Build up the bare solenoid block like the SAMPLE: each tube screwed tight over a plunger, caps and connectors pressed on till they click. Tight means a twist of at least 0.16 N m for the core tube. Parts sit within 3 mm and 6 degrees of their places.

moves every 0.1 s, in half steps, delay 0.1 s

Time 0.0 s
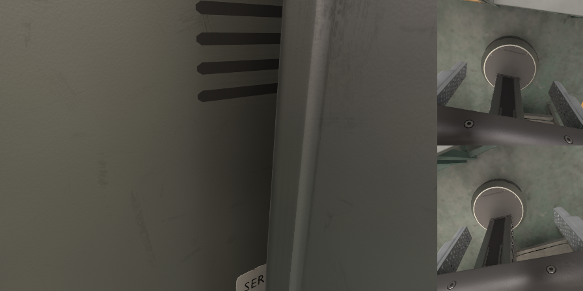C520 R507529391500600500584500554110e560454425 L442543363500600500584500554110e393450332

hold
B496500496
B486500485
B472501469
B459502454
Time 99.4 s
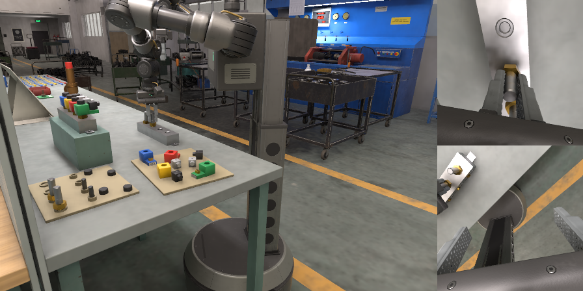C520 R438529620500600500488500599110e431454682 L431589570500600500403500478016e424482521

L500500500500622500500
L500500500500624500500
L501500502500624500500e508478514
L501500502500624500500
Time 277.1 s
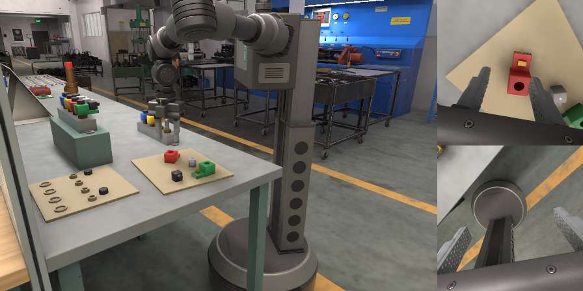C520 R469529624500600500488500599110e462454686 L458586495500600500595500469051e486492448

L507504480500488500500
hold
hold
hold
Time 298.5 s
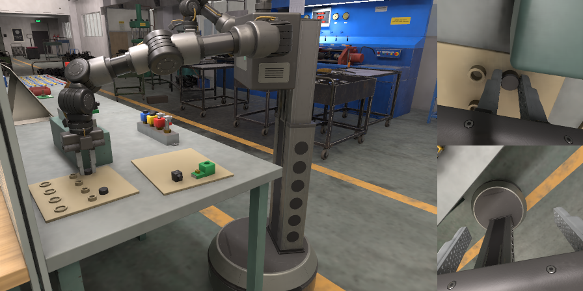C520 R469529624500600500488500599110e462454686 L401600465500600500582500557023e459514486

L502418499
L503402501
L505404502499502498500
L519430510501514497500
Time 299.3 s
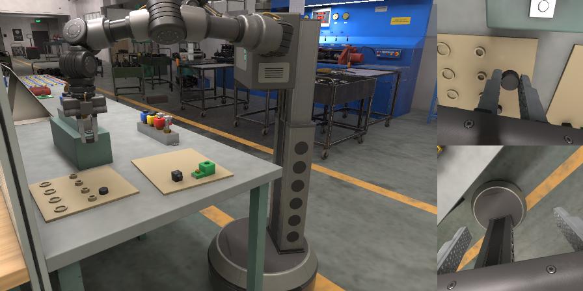C520 R469529624500600500488500599110e462454686 L406576468500600500589500545023e466492472

L589498576502536499500e549472444
L583500588501538497500e531472470
L575500595501538497500
L564500599501536497500
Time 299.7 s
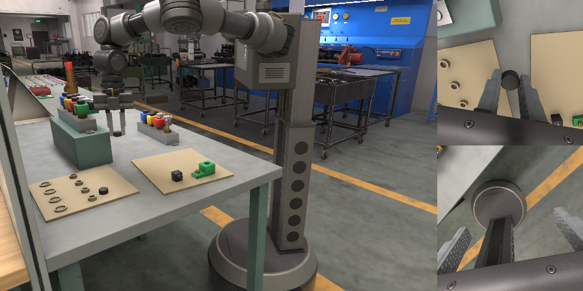C520 R469529624500600500488500599110e462454686 L425575484499600499598501518023e477486459

L557500604501536497500
L548502608501536497500
L540502611502538499500
L531502615502538499500e459494559
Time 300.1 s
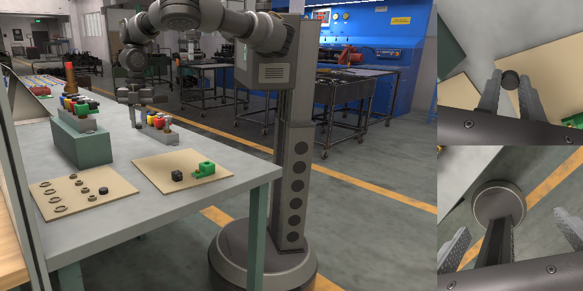C520 R469529624500600500488500599110e462454686 L436575504500600500600500494023e473485464

L524500618502538499500e456490572
L517500618499536498500e452490584
L513500618500536500500e454496590
L506500616500536500500e457498593
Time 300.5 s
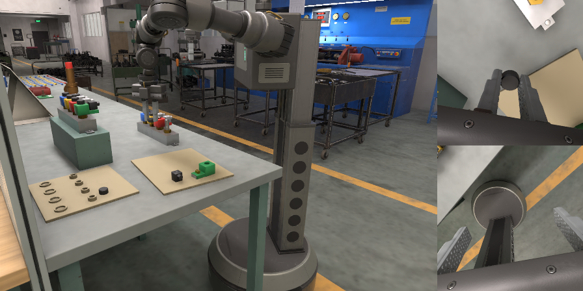C520 R469529624500600500488500599110e462454686 L440575524500600500596500471023e466483475

L501500616502536499500e463498595
L499500610502536499500e468498597
L497500600500536500500
L496500575500536500500
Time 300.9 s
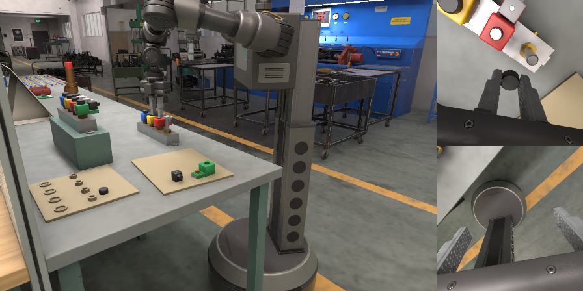C520 R469529624500600500488500599110e462454686 L441575547500600500586500449023e459483494

L496500549500534500500
L497500520503522501500
L500500506
L499500498500502500500
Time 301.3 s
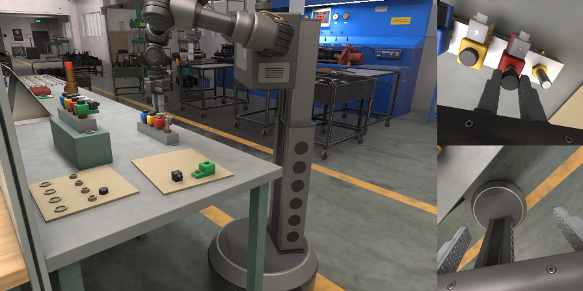C520 R469529624500600500488500599110e462454686 L440575558500600500572500431023e457483504

hold
hold
hold
L502510499
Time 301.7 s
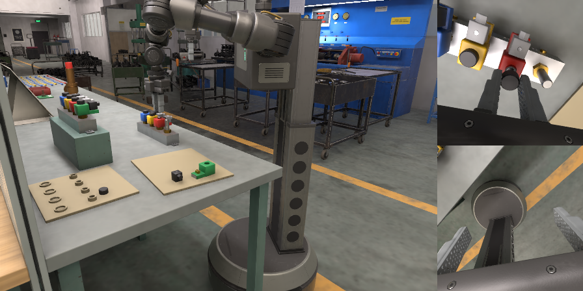C520 R469529624500600500488500599110e462454686 L440576558500600500572500431023e456483505

L502522499
L502524499
L500518500
L500514500
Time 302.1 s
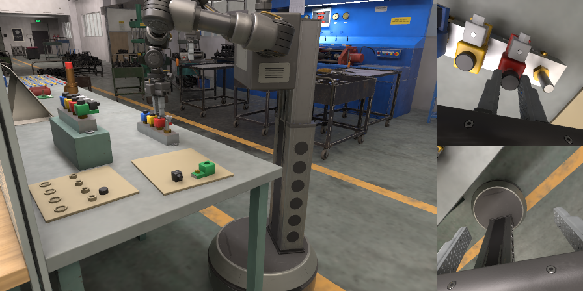C520 R469529624500600500488500599110e462454686 L440579558500600500572500431023e456485505

L500516500
L500516500
L500516500
L500512500
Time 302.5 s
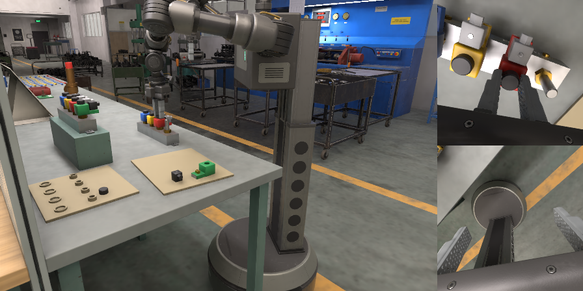C520 R469529624500600500488500599110e462454686 L440581558500600500572500431023e455487505

hold
L500504500
L500496500
hold
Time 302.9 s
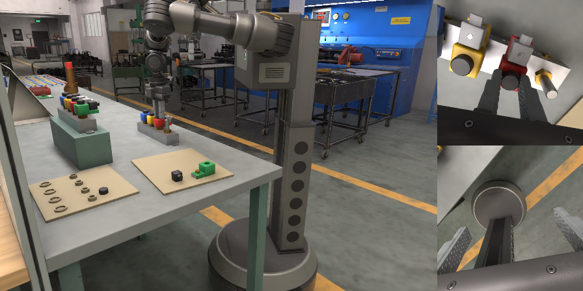C520 R469529624500600500488500599110e462454686 L440582558500600500572500431023e455487505

hold
hold
hold
hold
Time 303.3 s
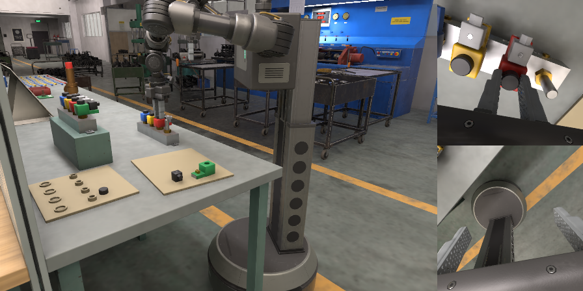C520 R469529624500600500488500599110e462454686 L440582558500600500572500431023e455487505

L500500500
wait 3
L500500500500500500511
L500498500
hold
hold
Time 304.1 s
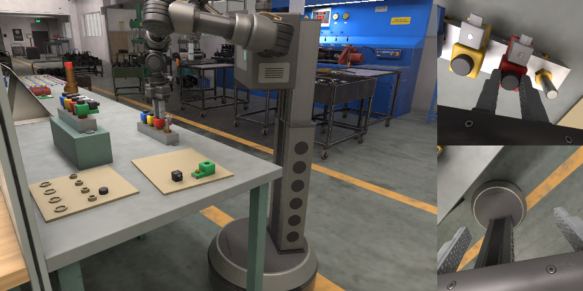C520 R469529624500600500488500599110e462454686 L440581558500600500572500431034e455487505

hold
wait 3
L500494500500500500518
L502482499
L503472492
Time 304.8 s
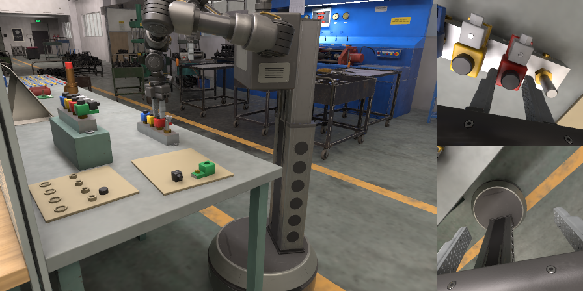C520 R469529624500600500488500599110e462454686 L440580558500600500572500431036e456486505

L513470478500502500500
L524478458
L538488433500504500500
L547498414
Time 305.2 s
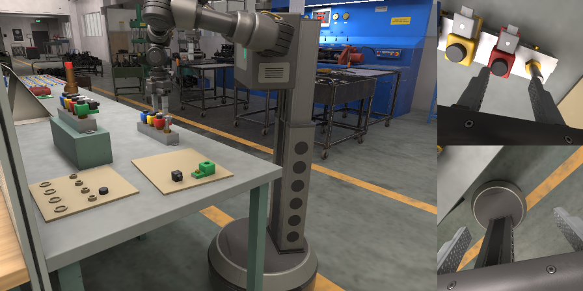C520 R469529624500600500488500599110e462454686 L443576553500600500571500430052e457483500

L554506403500504500500
L556510398e538500403
L556514398499504498500e544502405
L556514402
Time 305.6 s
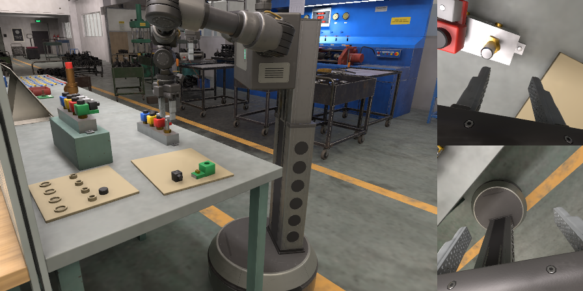C520 R469529624500600500488500599110e462454686 L455577531499600500570500428052e465483477

L556516402499504498500
L555514400
L555516400500504500500
L555516400
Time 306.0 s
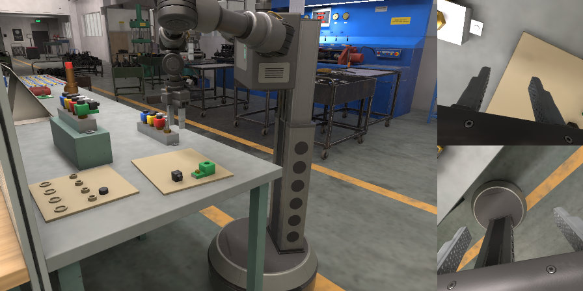C520 R469529624500600500488500599110e462454686 L464580514500600500568500427052e474485463

L557516400500504500500e589516410
L557514400
L555514400
L555516400499502498500
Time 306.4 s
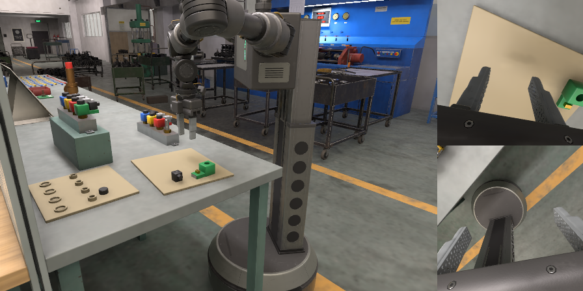C520 R469529624500600500488500599110e462454686 L475583495500600501567501425052e491489444

L555516400497504499500
L554514403498504501500
L550512411500504500500
L542512423
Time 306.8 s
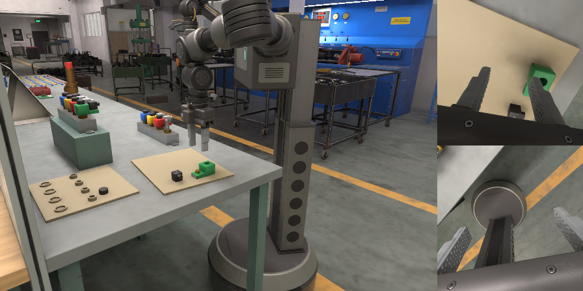C520 R469529624500600500488500599110e462454686 L485586475500600500565500424052e515495430

L530508445500502500500
L519506467498502501500
L507502486
hold
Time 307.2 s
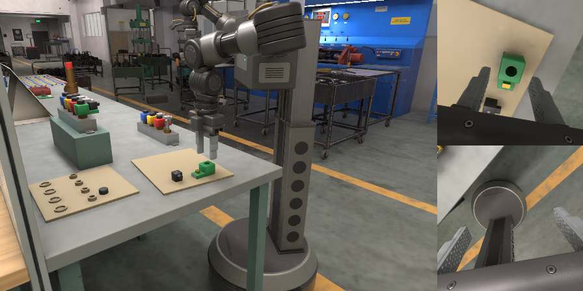C520 R469529624500600500488500599110e462454686 L491588465499600501564501423052e532500426

hold
hold
L500512500499502498500
L498524501
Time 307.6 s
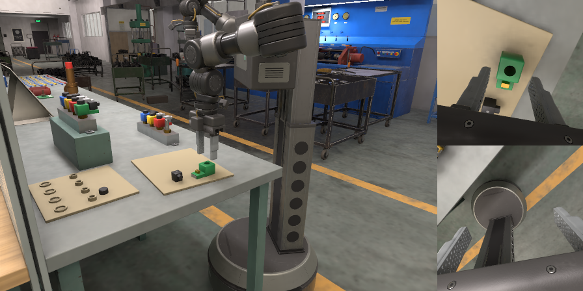C520 R469529624500600500488500599110e462454686 L491588465500600500563500423052e532500425

L498540501500502500500e484506504
L498548501e489508500
L500542500
L502528499
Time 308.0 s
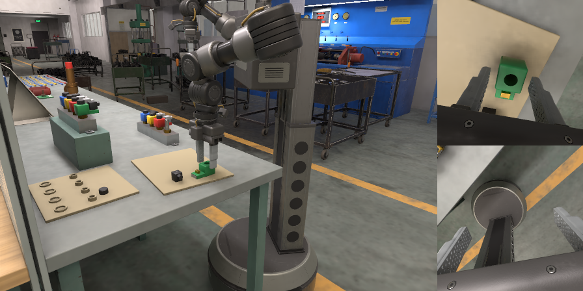C520 R469529624500600500488500599110e462454686 L491596465500600500563500422052e529501426

L500514500
hold
hold
L500498500500500500460
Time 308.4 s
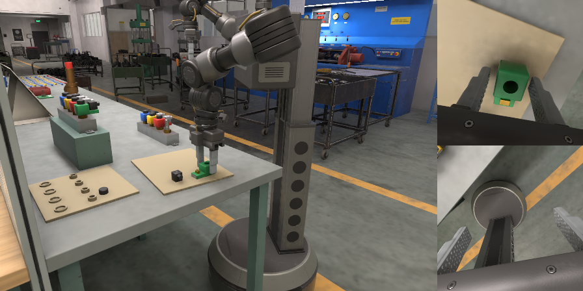C520 R469529624500600500488500599110e461454686 L491598465500600500563500422052e528503426

L500498500500500500460
L500500500500500500460
L500500500500500500460
L500500500500500500464
hold
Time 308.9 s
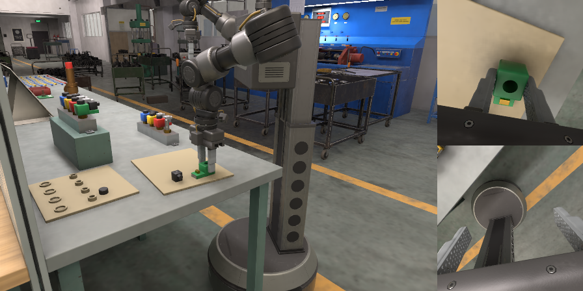C520 R469529624500600500488500599110e461454686 L491598465500600500563500422035e528503426

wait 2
L500486500
L498472505500502500500
L490462519500518500500
L483462537500534500500
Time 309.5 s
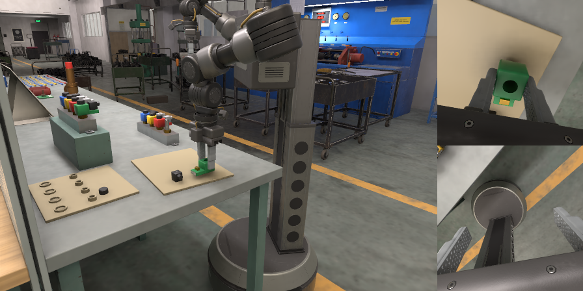C520 R469529624500600500488500599110e461454686 L490595466500600500562500421035e529502426

L471466557500550500500
L465474568500560500500e409468532
L461480574499568498500
L461478576500574500500
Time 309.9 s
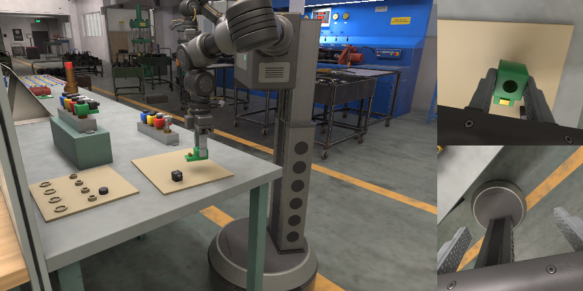C520 R469529624500600500488500599110e462454686 L484589478500600500525500403035e512496431

L461478576500578500500
L463478575502584499500
L463478575502588499500e417476557
L461478574500592500500e422474557
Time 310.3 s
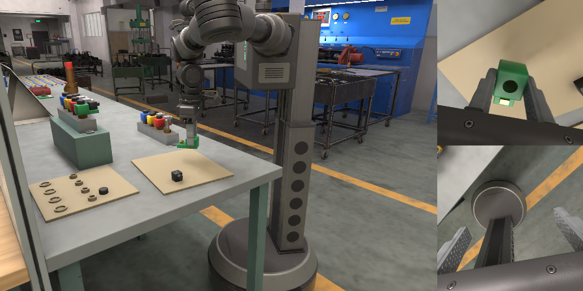C520 R469529624500600500488500599110e462454686 L477585491500600500477500403035e499492439

L461478576501592502500e426474562
L461480576500594500500e430478562
L463478575500594500500e436476567
L463478573500594500500e443480566
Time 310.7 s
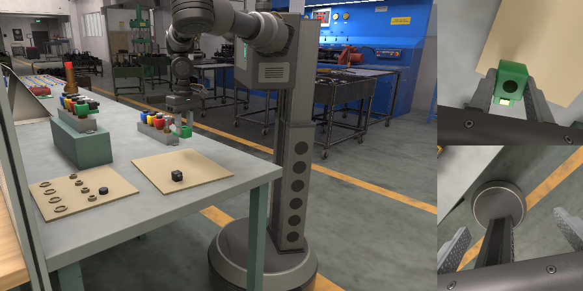C520 R469529624500600500488500599110e462454686 L470581506500600500423500436035e484487451

L463478573502594499500e449480566
L461480574502592499500e452482569
L461480576500592500500e454480568
L463478575501588502500e460482572
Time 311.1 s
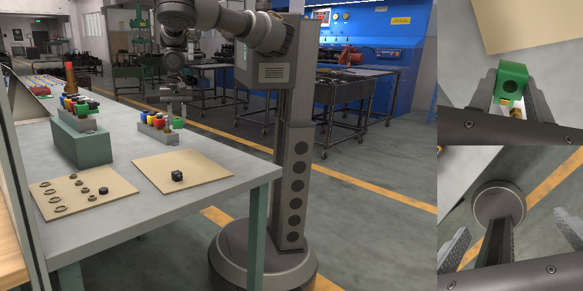C520 R469529624500600500488500599110e462454686 L462577521500600500400500494035e473484465

L461480576501582502500e464482571
L461482576500578500500e466486570
L461490576500572500500e467490574
L464494572500566500500e471492572
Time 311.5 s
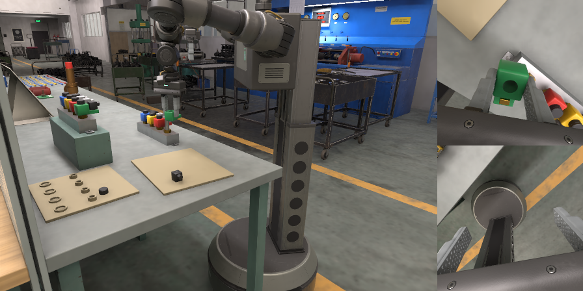C520 R469529624500600500488500599110e462454686 L454573537500600500415500553035e464480483

L470500559500558500500e478492558
L480500541500548500500
L489500520501530502500
hold
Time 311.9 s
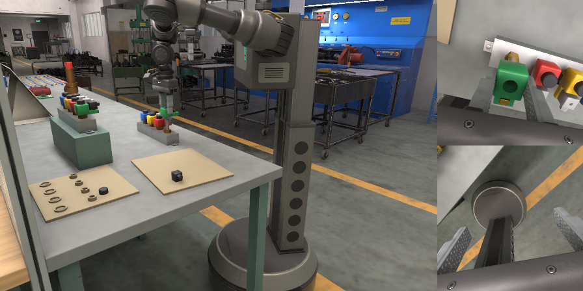C520 R469529624500600500488500599110e462454686 L450574546500600499436501577035e461479491

hold
L502498499
hold
L501504502
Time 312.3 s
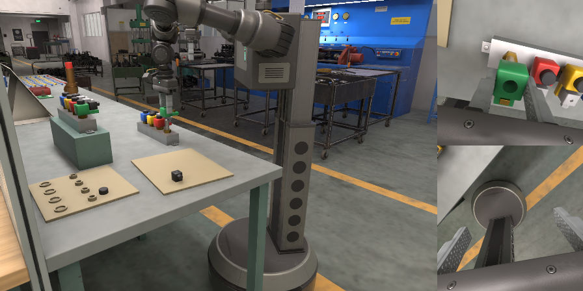C520 R469529624500600500488500599110e462454686 L449573546499600500437500578035e460479492

L502512499
L502518499
L502518499500502500500
L502520499
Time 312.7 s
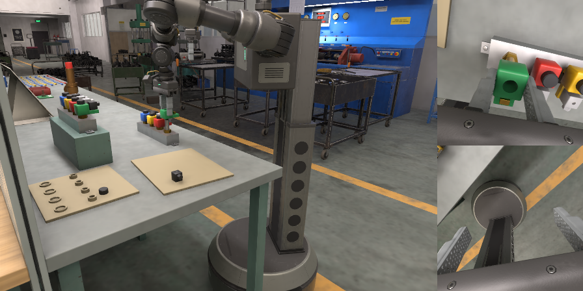C520 R469529624500600500488500599110e462454686 L450576546500600500438500578035e460481492

L502526499
L500534500
L500538500
L500536500
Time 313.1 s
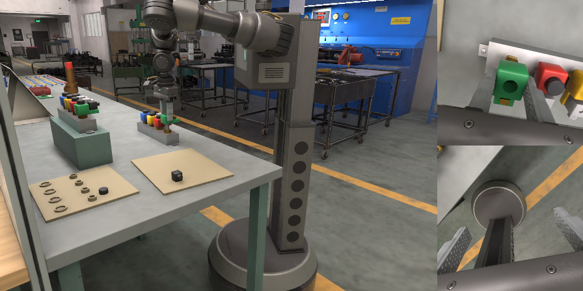C520 R469529624500600500488500599110e462454686 L450583546500600500438500579035e458486493

L502526499
L502518499
L502508499
L502504499
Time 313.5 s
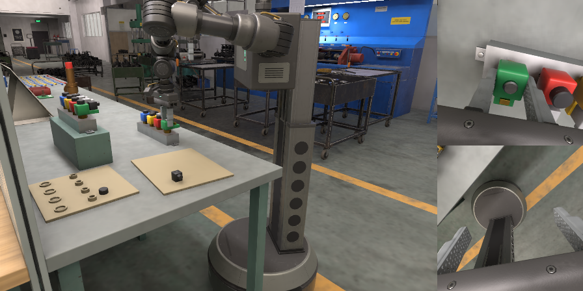C520 R469529624500600500488500599110e462454686 L450587546499600500438500578035e458489493

hold
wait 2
L502500499499500498511
hold
hold
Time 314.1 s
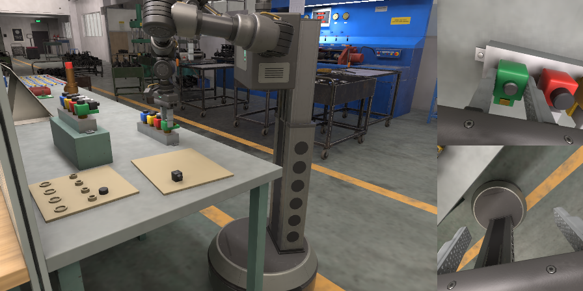C520 R469529624500600500488500599110e462454686 L450587546500600500438500579042e458490493

L500500500
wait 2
L500492500
L500480500
L501462497501496502494
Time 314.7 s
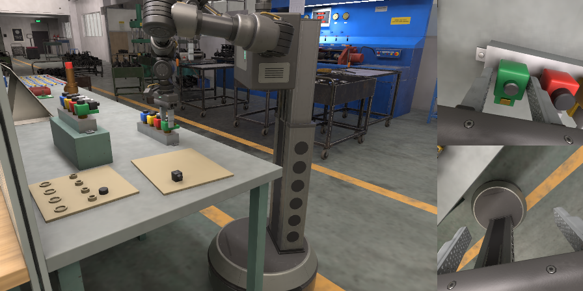C520 R469529624500600500488500599110e462454686 L450587546500600500438501579046e458489493

L501448493501492502500
L505450474500484500500
L511468446500476500500
L518492417499464498500
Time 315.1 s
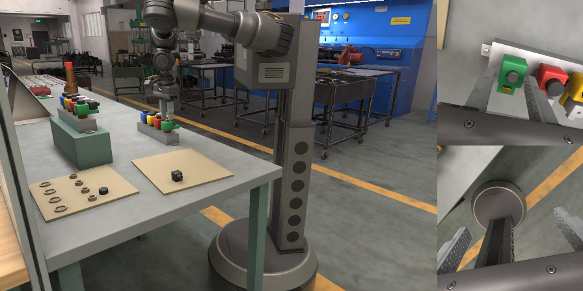C520 R469529624500600500488500599110e462454686 L450577543500600500432500574040e461482487

L522506394500458500500
L525514384500452500500e553508395
L526518382500448500500e561514394
L528518383500444500500e569516397
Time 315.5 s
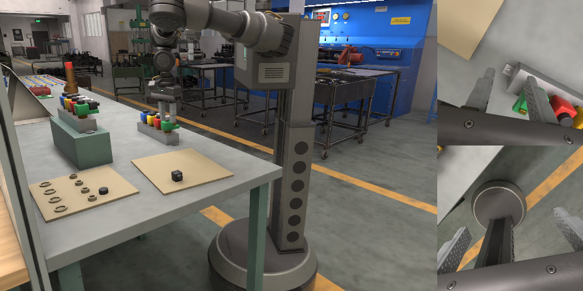C520 R469529624500600500488500599110e462454686 L454578526500600500416500555040e468484472

L527518384500442500500e574520401
L527518384500442500500e581516407
L526518382499440498500
L526520382499440498500
